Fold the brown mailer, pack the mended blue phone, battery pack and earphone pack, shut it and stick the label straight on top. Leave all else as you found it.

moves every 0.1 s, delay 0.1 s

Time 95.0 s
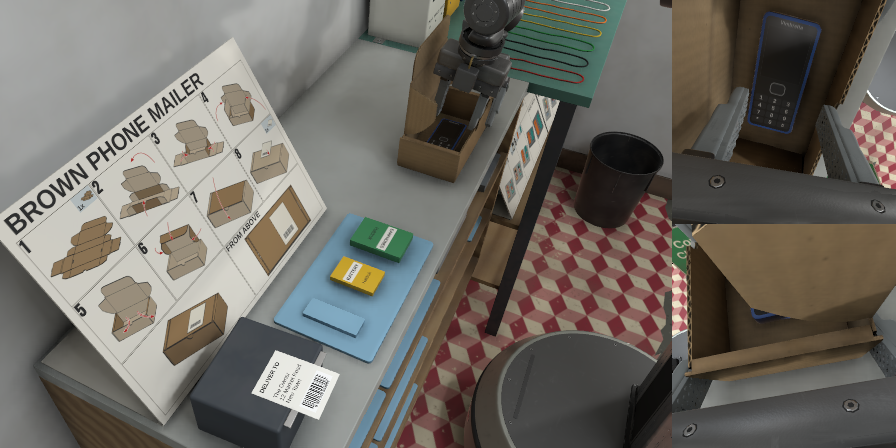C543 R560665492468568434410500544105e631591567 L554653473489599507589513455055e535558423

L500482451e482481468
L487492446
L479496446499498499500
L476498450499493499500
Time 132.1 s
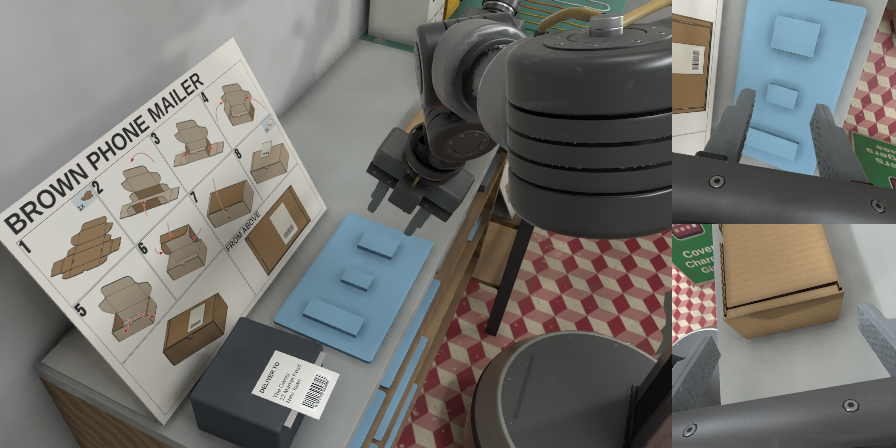C543 R566651505465564432411500545110e643583575 L519639392477593530584534458045e536549318

R491486497498500501460 L483505445507500506500
R490495496498500501463 L484505445508501506500
R489495497498500501460 L484503446508501506497
R489495497498500501470 L483503447508500507500
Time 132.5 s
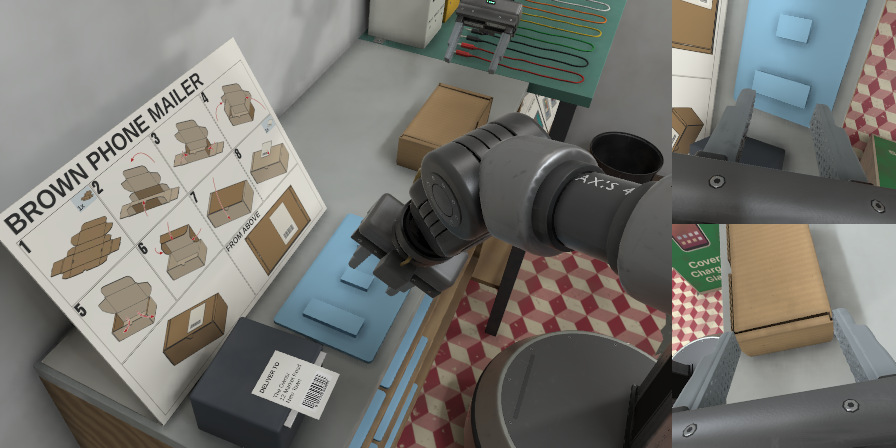C543 R562645504464561430411500545067e642579576 L512641369471587539581545462045e558555295

R489496497498500501462 L484504447507500507500
R489496496498500501500 L484505447507501506500e538508483
R489496497498500501469 L484504448507501506500
R489495497498500501500 L485503451507500506500
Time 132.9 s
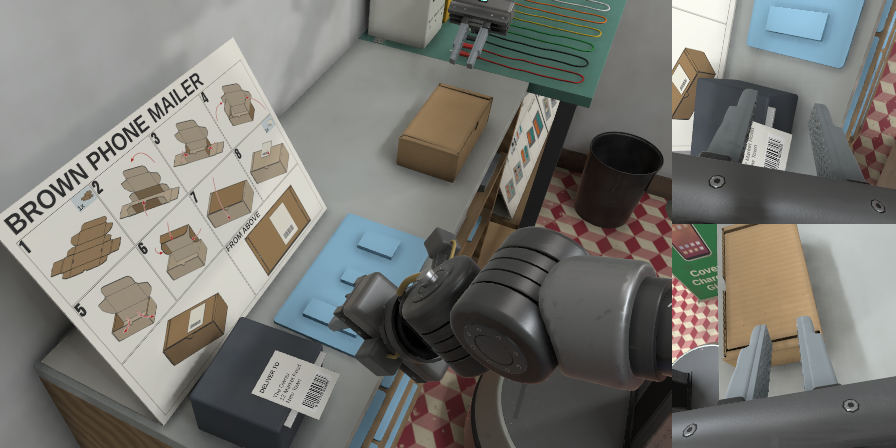C543 R558643502464559428411500545015e639580575 L506643347464580548576555466042e576558284

R490494497 L488503458506500505500
R493497498 L493502474
hold
hold
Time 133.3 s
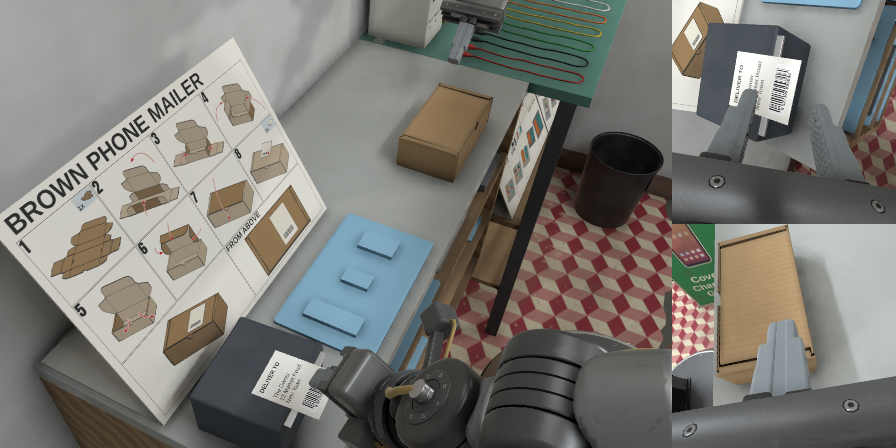C543 R554641501463558427411500545000e636580574 L502644333459574554573562470042e582559282

hold
R501500500
L500500500
hold
